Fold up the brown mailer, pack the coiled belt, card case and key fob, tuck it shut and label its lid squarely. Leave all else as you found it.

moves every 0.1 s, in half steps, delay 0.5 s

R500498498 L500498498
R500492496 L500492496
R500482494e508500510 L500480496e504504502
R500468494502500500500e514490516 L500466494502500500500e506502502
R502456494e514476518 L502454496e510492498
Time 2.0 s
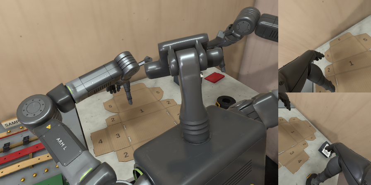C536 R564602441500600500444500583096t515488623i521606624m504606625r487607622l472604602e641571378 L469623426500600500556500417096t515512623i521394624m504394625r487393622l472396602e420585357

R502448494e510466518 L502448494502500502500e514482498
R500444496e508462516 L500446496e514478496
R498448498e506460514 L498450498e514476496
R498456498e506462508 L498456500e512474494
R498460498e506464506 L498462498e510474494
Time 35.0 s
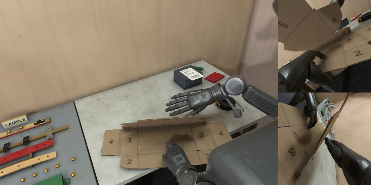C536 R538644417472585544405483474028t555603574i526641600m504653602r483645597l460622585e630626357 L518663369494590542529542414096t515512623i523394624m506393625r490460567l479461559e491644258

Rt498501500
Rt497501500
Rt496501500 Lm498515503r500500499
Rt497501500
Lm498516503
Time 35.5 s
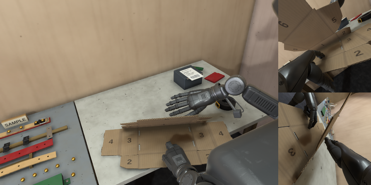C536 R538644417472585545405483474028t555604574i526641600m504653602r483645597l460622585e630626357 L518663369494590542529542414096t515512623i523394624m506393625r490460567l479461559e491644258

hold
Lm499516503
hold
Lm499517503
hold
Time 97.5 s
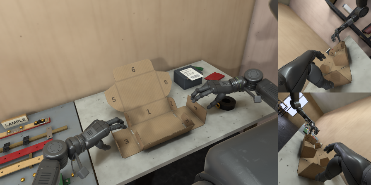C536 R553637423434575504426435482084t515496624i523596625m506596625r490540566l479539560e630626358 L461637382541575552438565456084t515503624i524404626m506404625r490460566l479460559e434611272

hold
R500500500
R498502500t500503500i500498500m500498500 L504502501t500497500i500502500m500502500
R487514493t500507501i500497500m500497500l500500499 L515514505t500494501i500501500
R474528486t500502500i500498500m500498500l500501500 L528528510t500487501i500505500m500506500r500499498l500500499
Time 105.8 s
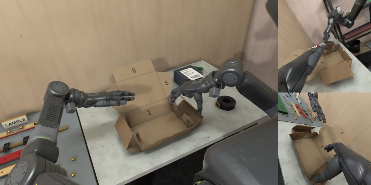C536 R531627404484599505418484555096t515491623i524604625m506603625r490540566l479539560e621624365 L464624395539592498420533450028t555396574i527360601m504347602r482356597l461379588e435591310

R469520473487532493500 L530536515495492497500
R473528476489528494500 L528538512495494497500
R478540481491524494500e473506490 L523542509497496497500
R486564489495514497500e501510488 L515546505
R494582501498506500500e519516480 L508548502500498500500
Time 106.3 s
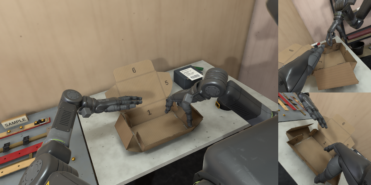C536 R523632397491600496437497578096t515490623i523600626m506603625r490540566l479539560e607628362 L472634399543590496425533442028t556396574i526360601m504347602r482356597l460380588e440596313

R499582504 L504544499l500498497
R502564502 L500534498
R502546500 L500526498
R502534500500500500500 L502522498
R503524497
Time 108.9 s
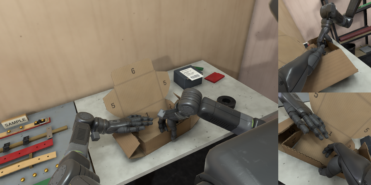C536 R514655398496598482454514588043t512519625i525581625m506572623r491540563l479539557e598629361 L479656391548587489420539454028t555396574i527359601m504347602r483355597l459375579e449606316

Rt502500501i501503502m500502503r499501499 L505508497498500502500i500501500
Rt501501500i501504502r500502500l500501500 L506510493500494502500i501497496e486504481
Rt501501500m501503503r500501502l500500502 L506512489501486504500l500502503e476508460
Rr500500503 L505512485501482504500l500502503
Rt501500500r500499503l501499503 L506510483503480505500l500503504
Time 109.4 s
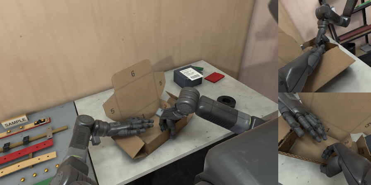C536 R514656398499598480455518587022t513526623i523563623m506563622r490540559l479540554e597629362 L480657390548587492420540456028t555396574i526359601m504347602r482355597l460375581e448608313

Rr500499503 L505512485503480505500i500501500l500503504
Rr500500503l501499502 L505512485503480505500i500497496l500503504
Rt501500500i501506502l500499502 L505512485503480505500
Rm500505503r500500502 L505512487503480503500
L505512487503480503500t499500500l500502502
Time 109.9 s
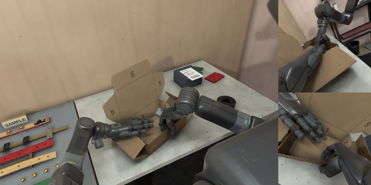C536 R514656399499598480455518588022t515524624i523561623m506561622r490541560l478541554e597629362 L480658390546589499423539450028t555396574i527359601m504347602r482355597l460376583e444609307

L503512488502480502500
Rl500500502 L502510492500486500500i500501500
Rr500500501 Lt502500500i500497496
Li500497496
L502508498498500500500t502500501l500499500
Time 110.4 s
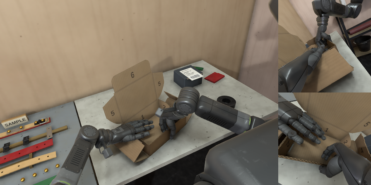C536 R514656398499598480455518588024t515523624i523562623m506562622r490541563l479539557e597629362 L481658387540591512430539440028t555396574i527359601m504347602r482355597l460378587e439612294

Lt502501501
hold
Lt502501501l499498498
L497510505496504499500t502501501
L494510511498512500500t502501501
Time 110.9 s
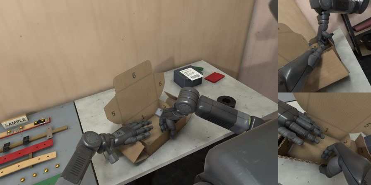C536 R514656398499598480455518588024t515523624i523562623m506562623r490540565l478539557e597629362 L482659386538591518435540435027t555396574i526360601m504347602r482355597l461379587e438612289

L492512517498516500500t501501501l499501501
Rt500492501i501512502m500510503 L492512519496516499500
Rt500498501m500512503r500500501l500500502 L492512519496516499500
Rt500493501i501519502m500520503 L492512519494516499500l499501501
Rt500495500i500521501m500522502l501500502 L493512515495512497500t498499500l499500499
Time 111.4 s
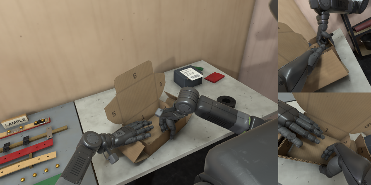C536 R514656398499598480455518588024t515523624i523562623m506562623r490540565l478539557e596628362 L482659386538591517434539436029t558397574i526360601m504347602r482355597l460376584e438612290

Ri500521501m500522502l501500502 Lt497499500l499501500
Ri500520500m500520502 Lt497499500l499500498
Ri501517500m500517502l501499501 Ll499500498
Ri501514500m500514503 Lt498499500l500499497
R500502502498500500500l500499500 L499500504500500500500l500498496
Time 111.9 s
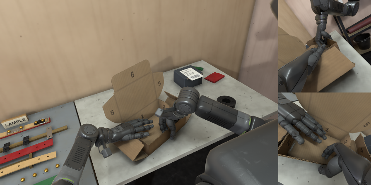C536 R513656398499598480455517588034t515519625i523568624m506568623r490540566l478539559e596628362 L480659390539591513425539446030t559398575i526360601m504347602r482355597l460377585e441612299

R500502502498500500500i501506501l500499499 Ll500497495
Ri501497501m501507503 L500502502l499497494
Ri500489501m501505503l500500499 Ll499496493
Ri500489500m501503503 Lt500501500l499496492
R503512495m501502502 L502506500498504500500l499496492
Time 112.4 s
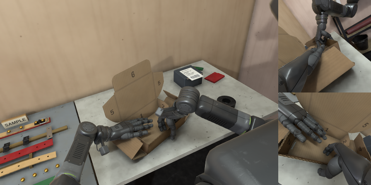C536 R513655398498598481455516588056t515514625i523586625m506584623r490540566l479539561e597628362 L480659391540591512424540448028t556396574i526360601m504347602r482355597l460379587e442611301

R506522493493500496500i500497500m501501502 L501512506494510499500t501501500l499496492
R508528492491500494500m501500501 L499516512494514501500t499500500l499497493
Rm500498502 L499514516496516501500t501500500l499497493
R506528491491500496500m500498502 L499512514496514501500t499500501l500497493
Rm499498503 L500510508l500498494
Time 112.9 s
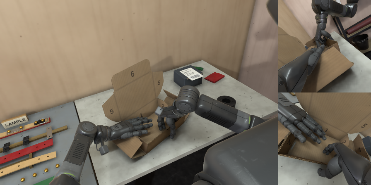C536 R513654399498598482455515588056t515514625i524583626m506587626r490540566l479539560e596628363 L479659392540591512424540448028t554395574i526359601m504347602r482355597l460376584e442611301

R506526491m499498503 Lt500500501l500499496
L500510500496502499500l500500497
Li500501500l499500498
Li501497496l499500498
Rm500505503 Ll499500498
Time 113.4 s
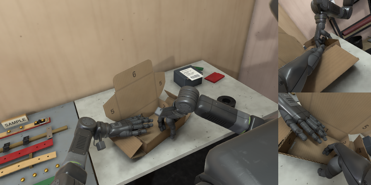C536 R513655399498598482455515588053t515514625i524580626m507583625r490540566l479539560e596628362 L479660394541591507419539456028t555396574i526359601m504347602r482355597l459371577e447609310

Rm500507503 L501510496494496499500l500500499
Rm500508503 L503508488494490499500l500501499
Rm500509503 L502508480494486499500i500497496l500501499
Rm500510503 L503510476496484499500t500500499i500501500l499500498
Rm500511503 L504510474496484499500i500497496l499500498
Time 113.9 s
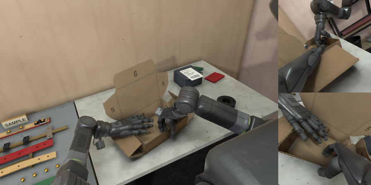C536 R513655399498598481455516588049t515514625i524579626m506576625r490540566l479539560e596628362 L479660395541591507419539457028t556396575i526361603m504347602r482355597l459371576e447609311

Ri499501500m500512503 L504510472496484499500l499500497
Rt500502500m500513503 L506512473496484499500l499500497
Rm500514503 L506512475498484498500t505502500l500499497
Rm500515503 L507512477498488500500t506502501i500501500l500499496
Ri500502500m500516504 L505512485498494500500i500497496l500499496
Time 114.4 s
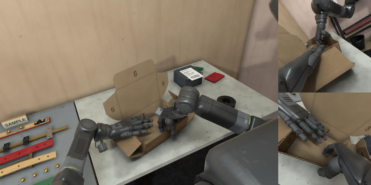C536 R513655399498598481455516588049t515513625i524579626m506575625r490540566l479539560e596628362 L479659393540591509422539452028t554396575i527359601m504347602r482355597l459372579e444611304

Rt502502500 Lt505502501l499499496
Rm500515504 Lt504502501l499499496
Ll499499496
Ri500498500m500507503 L502510498t504502500l499499496
Rt501506500m500501501 L507506497493494496500t502501500i500501500l499499496
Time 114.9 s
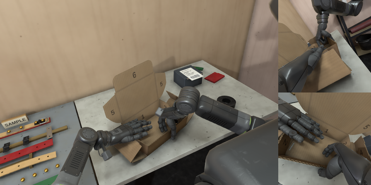C536 R513655398498598481455516588050t514513624i523579625m506577624r490540566l479539560e597629362 L480659387539591514430539440027t553395574i526360601m504347602r482355597l459373579e439613293

Rt502521497i499490499m500492499r500500498l500500498 L511502494490490492500i501497496l499499496
R505522495491500496500t502526494i499488498m499489498r500500497 L512500490488490489500l499499497
R505522495489500494500t501516496i499491499m499493499l501500497 L509500488488492489500t498499500l499500497e492496488
R505518497487498493500t501516496i500490499m500492499r500500497l501500497 L505500487i500497496l499500497
R502514500487498493500t501513497m500496500r500500497e495486515 L503502484495500497500i500501500l499500497
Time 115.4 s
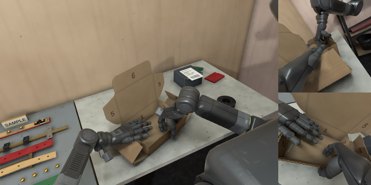C536 R513655399498598481455516588050t514514624i523581625m506578624r490540566l479539560e596628362 L480659386539591514431539440029t556396574i526359600m504347602r482355597l459372578e439613292

R502514500486498491500t501508499i500498501m500499501l500500497e495480521 L501504484498504498500t498499500i500497496l499499497
R503512503486500491500t501504500i500503502m500503502r500500497e493482521 L501506484500506500500l499499496
R503510503489500494500t501501500i500506502m500505502l500500498e493488513 L503508488502502502500t501500500l500499496
R504510501493500496500t501500501i501508503m500506503r500501498l500501498 L502510492503498505500t499500500l500499496
Rt501499500i501509502m500507503 L501512496507496508500i500501500l500499497
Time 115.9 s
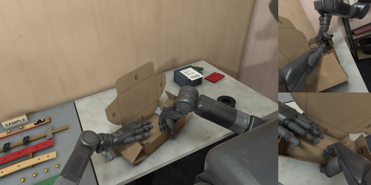C536 R513656398499597477455520587027t515527623i523570623m506568622r490540563l479539557e596628363 L482658384544589511437539433029t557397574i527359600m504347602r482355597l459372579e438612290

R504510499497502497500t501499500r499501500l500501500 L502514498508496508500t497499500i500497497l500499497
Rt500498500m501508503r499500502l500500501 L502512498505496505500t498499500l500499497
Ri501510502l500499502 L502510498502498502500t498499500l500499497
Rr500500503l500499502 Lt502501501i500500499l500499497
R504512499t500501501i501506502m500505503r500500503l500499502 Li500500499l500499497
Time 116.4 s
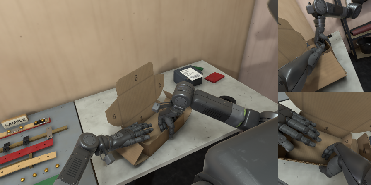C536 R513656399504595470454529584023t515526623i523564623m506564622r491540559l479540554e594624367 L482658381542590512435539434029t557396574i526359600m504347602r482355597l459372578e437612287

Rl500499502 Li500500499l500499497
R504508499t501509499i500503502m500502502 Li501497496l500499497
R507498497t502521495i500497500m500496500r500500499l501500500 Lt502502502l500499496
R509490496498498500500t504533488i499491498m499490497r500500497l500501498 Ll500499496
R511484496503492503500t504531488i499489497m499489496 Lt502502502l499499496
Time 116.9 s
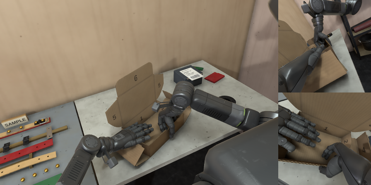C536 R513656399504595469455529584027t515523624i523565623m506565622r490541561l479540555e594624367 L482659382538591517435539435028t554395573i526358599m504347602r482355597l459372578e437612286

R510482500509486506500t504532487i499489497m500489496r500500497l500500498 Li500497496l499499497
R512484503512482509500t504531487i499492498m500493498r500501497l500501498 Ll499499497
R511488505512484509500t504530486i499494498m500494498 Ll500499497
R507492506508492508500t503524490i500498500m500496499l500500498 Lt499501502l500499496
Rt502516494i501504502m500499501r500500498l500500498 Ll500499496
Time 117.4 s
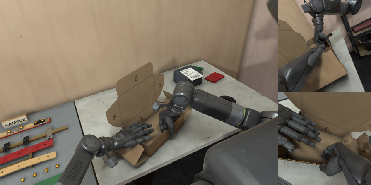C536 R514655398505595469454530584016t515530623i523562623m506561623r490541562l479540556e595624367 L482659382538591516435539435028t557396574i527360601m504347602r482355597l460372578e437612286

Rt501510497i501507503m500502502 Lt497501503l500499496
R502500500500500500500t501508498i501507503m500503502l500500498 L502498500500500500500l500499497
Rr500500498 Ll500499497
R500498500t501511497i500499500m500499501 Lt498501502l499499497
Rr500500498 Lt498500501l500501500
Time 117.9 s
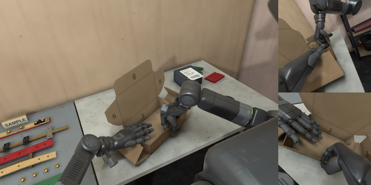C536 R516653398505597476442522578000t515537622i521550620m506553620r490544560l479542553e600624368 L482659382539591516435539435029t558397574i526360601m504347602r482355597l459372579e437612286

Rt501511497 Lt501500500l500501501
R502496500503500503500t501507498i500500501m500501500 L501504496l500501500
R505492503511494506500t501504499i501502501m500502501r500499499 L501512494502500502500l500501499
R511488506516486510500t500503499i501503501m500503501r500498499 L499516494t498499500l500500498
R513490505518482512500t500494501i501506501m500507502r500496509l501497508 L501516494501500504500l500500497
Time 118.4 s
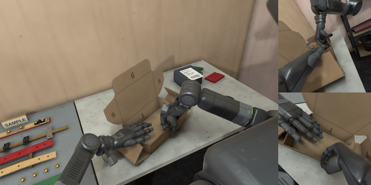C536 R516653398505597476441523578004t515537623i523557624m506555623r490544558l478542552e600624368 L482658383539591516435539435029t555397576i526359601m504347602r482355597l459372579e437612286

R516494501514482511500t499494501r500496510 Ll500499497
R513496497509490506500r500497510 Lt497500501i500501500l500498496
L503510497498502500500i500497496l500499497
Rt500501500l500500501 Lt499501502
Rr500500499 Lt499501502l500501501
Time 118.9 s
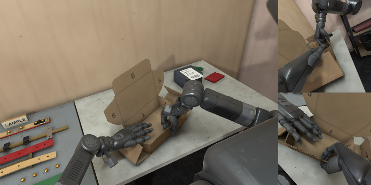C536 R516652399503598482436516575006t516535624i523557624m506556624r490544557l478542551e603624368 L481659382539591517435540435029t557397574i526359601m504347602r482355597l460376583e437612285

L500498500500500500500t499501502l500501502
Rr500500498 Lt499501502l500502503
hold
Li500501500l500502502
Lt500500501i501497496l500501502
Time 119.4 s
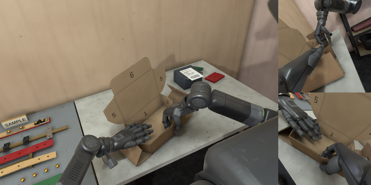C536 R518651399499599489430507571018t515530625i524562625m506562625r490540568l479539559e608625367 L481660382538591517435539435027t553395573i526361602m504347602r482355597l460374579e437612286

Ll500501503
R503498497 L503504497500502502500l500501503
R506500491500502500500 L503508497500506502500t501500500
R509500486500506500500 L501508496500508500500i500501500l501502502
R512500480500510500500 L500508498500510500500t502501500i500497496l501501502
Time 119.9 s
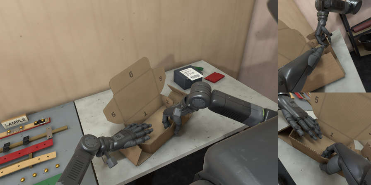C536 R518651399499599489430507571017t515530625i524562625m506562625r490540566l479539560e608625367 L481659382538591517435539435028t553396575i526360601m504347602r482355597l460376582e437612286

R511500478500512500500 L500506498498512502500t500500501l501501502
R509500477500514500500 L500506498498514502500t501501501
R507500477500514500500 L501506496500514500500t500501501l500501501
R507500475500516500500m501501501 L501506496500514500500t501501501
R506500475500516500500 L498506498498514500500t499501502i500501500
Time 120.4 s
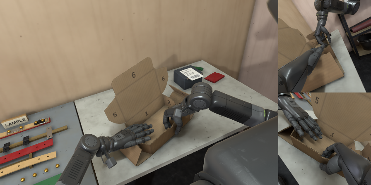C536 R519651397499599489431507572016t515531625i524562625m506562625r490540566l479539560e609625366 L481660382539591516433540438028t556396574i527360601m504347602r482355597l460377585e437613286

R505500477500516500500 L498506498498514500500i500497496l499500500
R503500476500516500500 L500506498500514500500l499500499
R503500476500516500500 L500506498500516502500t499500501
R503500476500516500500m500502500 L500506498498516502500l500500499
R503500478500516500500r499500500 L498506498498514502500i500501500l500500501
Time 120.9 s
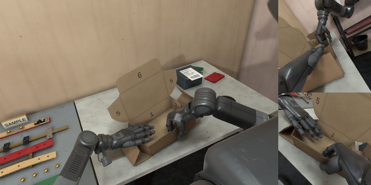C536 R521651392498599489440507580016t515531625i524562625m506562625r490540566l479539560e610628362 L481660382540591512426539446028t556396574i526359600m504347602r482355597l461378586e439613291

R501500484500512500500 L498506498500510500500i501498497
Li501497496
R500498498m499501501 Lt500501501l500500499
Rr501500500 Ll500499499
Lt499500501
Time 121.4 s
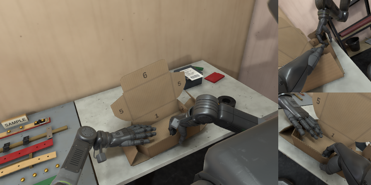C536 R522651386496599490452507588016t515531625i524562625m507562625r490540566l479539560e608631358 L481660382541591506419539456029t557396574i526359600m504347602r482355597l460378585e440612296

Li500497496
R502500500t500498500i500502500m500502500 Ll501500500
R503502505498500498500t500493500i500507500m500508500 L500506498l501501501
R506504510493498494500t500488500i500512501m500516500 L502506498t499501501
R505506513491498494500m500517500 L504506499l500501501
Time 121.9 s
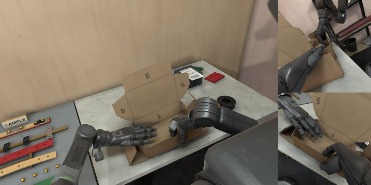C536 R522651383496599490457508590017t515531625i524562625m506563625r490540566l479539560e607632356 L481660382541591504417539460028t556396574i527360601m504347602r482355597l460377585e441612298

R505508513491498494500i500506500m500514500 L504506499t499501501l499499499
R502512509 L504506499t498500501l499499498
R503516505497500497500 L506506499t500500501
R502520500m500501500 L508506500l499499498
R502522500m500499501 L508504500t500500501l499500498
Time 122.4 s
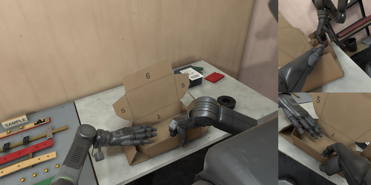C536 R523651384498599488457510590029t515525625i524569625m506569625r490540566l479539560e607632357 L481660382541591505417539460028t556396574i526359601m504347602r482355597l461378587e441612298

R500518500m500497501 L508506500t501501501
R502518498m500498502 L512506503
R503518497m501498502 L516506503i500501500l499498497
Rm501498502 L520506504500502502500i500497496l499497496
Ri500503501m501498503 L521508505l500500501
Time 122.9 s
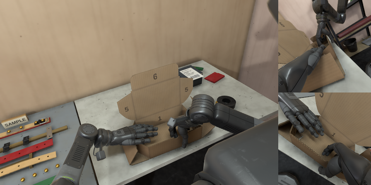C536 R523655386501599483456516589044t515519625i524575625m506582625r490540566l479539560e606631358 L482659382541591504417540460028t555396574i526359601m504347602r482355597l460377585e442612299

L521510505l501502504
L520510504498502502500
Ri501504501 L518512502l500502503
Ri501504500m500499503 L514512501i500501500l500501501
Li501497496l500502502
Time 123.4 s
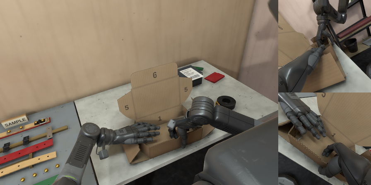C536 R523656387500599485456513589041t515519625i523573625m506576624r490540566l479539560e607632357 L485659383542591504418540460027t554396575i526361603m504347602r482355597l459376581e442612300

Ll500502502
Ri500502500 Ll500502503
Rt500500499 Lt502501500
R504514491t500495500i500506500m500505503 Li500501500l499502503
R507504487t500489499i500511499m500512502 L501514496492500498500i500497496l499500501
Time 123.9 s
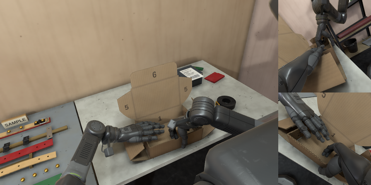C536 R523655387500599486456513589041t515518625i524574626m507576625r490540566l479539560e607632357 L489659385541591504417540461028t554396575i526360601m504347602r482355597l460377584e444613302

R508488483t500489500i500509500m500513502 L501514494490500498500t501501501l499500500
R507462485t500494500i500503500m500512501
R508432493t500499500i500498500m500506500 Lt501501501l499500500
R509410498498498500500m500498498e482476535 Ll499500500
R515410499500492502500t500501500m500495498 Li500501500l499500500
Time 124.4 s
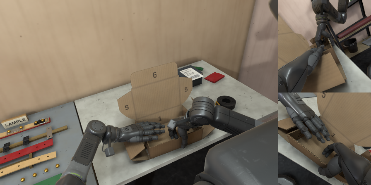C536 R523655387500599486456513589045t515517624i524578626m506575625r490540566l479539560e607632357 L489659385541591504417540461028t554396574i527360601m504347602r482355597l461378586e444613302

R525428506503484505500m500496499 Li500497496l499502502
R534452512505476505500 Ll499502501
R543472518507470508500
R547482520508466510500
R551488521508464510500 Li500501500l500502502
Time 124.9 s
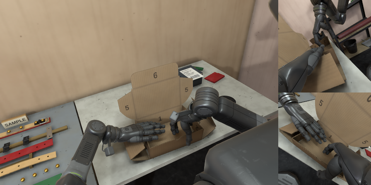C536 R525643384501599483456515588063t515508624i524585625m506589626r490540566l479539560e604629361 L490659385542591503417540460028t554396574i526359600m504347602r482355597l460376584e444613302

R549488519508464510500 Li501497497l500501501
R549490521508464510500 Lt500500501
R549490521510462510500 Ll499501501
R551490521510462510500 Lt499500500i500500499l499500501
R549492521508464510500 Lt500501500i500500499
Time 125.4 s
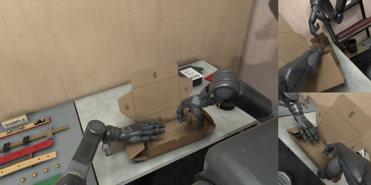C536 R534631387498599488437508577061t515509624i524584625m506585625r490540566l479539560e615625365 L490659385542591503417539460028t554396574i526359600m504347602r482355597l460378585e444613302

R546496522506464511500 Li500500499l500501502
R542498523505464513500 L498514498t500501501i500497496l500501501
R538500525507464516500 Lt501501501
R535500526506464518500
R535502528504464517500 Lt501500501l499500501
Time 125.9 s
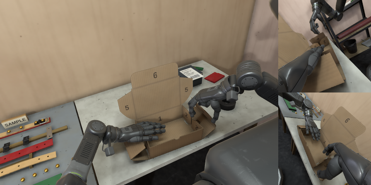C536 R547628392492600495415495552061t515509624i524584625m506585625r490540566l479539560e637619362 L490659385542591503417539460029t554396574i527358599m504347602r482355597l460378585e444613302

R533504528504464517500e506502491 Lt500500501
R533504528504464517500 Lt497499501
R531506527504464517500 Lt498500501l499502502
R531506529502466517500 Ll499503503
R527510526502468519500 Lt501501501
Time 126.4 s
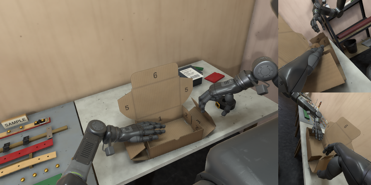C536 R557628398480598497404481522061t515509624i524584625m506585625r490540566l479539560e651612357 L490659385542591503417539460028t553396574i526360601m504347602r482355597l461377585e444613302

R521514525502470521500 Ll499500500
R512522521501474525500
R500532518498480526500
R490542516496488530500 Ll499500499
R477554511491494533500 Ll499499499
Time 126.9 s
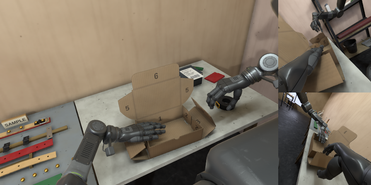C536 R566629405466594492406466491061t515509624i524584625m506585625r490540566l479539560e650613357 L490659385542591503417539460027t551394574i526360601m504347602r482355597l460378586e444613302

R474552507489498530500 Ll499500500
R481532502494500517500 Ll500501501
Lt502501500l500501501
Ll500501501
Ll500502502
